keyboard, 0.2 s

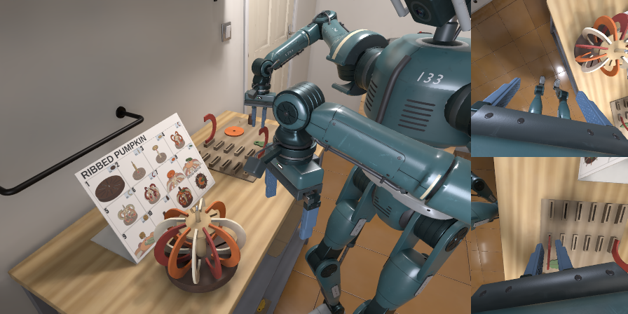R 83 527 1048, -5 99 -12, -98 -2 20, 24. L 93 392 424, 0 100 0, -41 0 91, 110. Base. Camera 719, 0 54 84, 100 1 0

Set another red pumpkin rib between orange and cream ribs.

R> d17 f4 w32 k2 e11 l1
